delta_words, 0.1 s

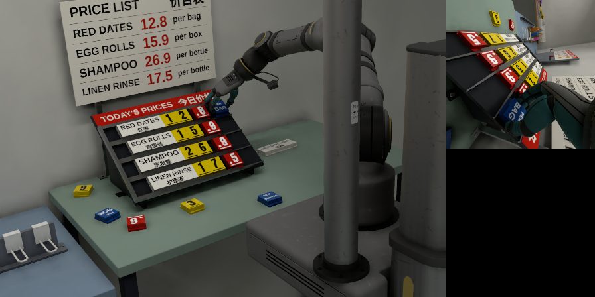R -40 420 1488, -30 82 49, -85 0 -53, 35, tips 13 12 104, 18 60 105, 3 60 105. Base. Camera 574, -2 34 94, 100 7 0

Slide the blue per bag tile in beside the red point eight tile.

R left 26 down 2 near 18 tipaway 0 close 15t501516498i500491498m500494498
